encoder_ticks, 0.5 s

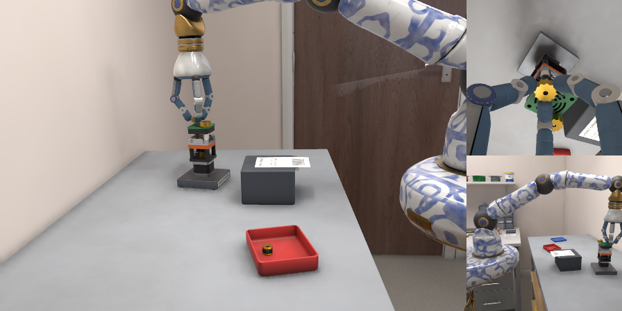R joints 25 54 -33 49 27 83 160, 541 -373 163, 0 1 -100, -87 49 0, 22, tips 0 -18 146, 17 10 147, -17 11 146. Torso joints 510. Base. Camera 699 593 322, -24 -94 -26, -97 26 -4
2328,2665,1670,2601,2354,2996,3874,22,0,-18,146,17,10,147,-17,11,146,510,0,0,2048

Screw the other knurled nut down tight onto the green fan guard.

2359,2653,1749,2601,2289,2986,3444,33,0,-24,146,21,12,147,-22,13,146,510,0,0,2048
